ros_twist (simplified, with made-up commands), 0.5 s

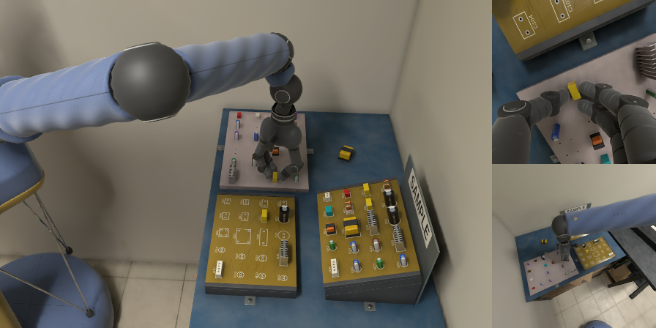R 575 -674 26, -3 3 -100, -23 97 3, 12, tips 0 -18 176, 15 17 178, -15 16 178. Base. Camera -195 -1270 928, 55 50 -67, 68 -73 0

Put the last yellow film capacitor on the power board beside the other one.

twist: {linear: {x: 0.001, y: 0.000, z: -0.001}, angular: {x: 0.00, y: 0.00, z: 0.00}}
gripper: {position: 0.005}
thumb: {thumb_x: 0.000, thumb_y: 0.006, thumb_z: 0.000}
index: {index_x: 0.000, index_y: -0.004, index_z: 0.001}
middle: {middle_x: 0.000, middle_y: -0.017, middle_z: 0.000}
cmd_vel: {linear: {x: 0.000, y: 0.000}, angular: {z: 0.000}}
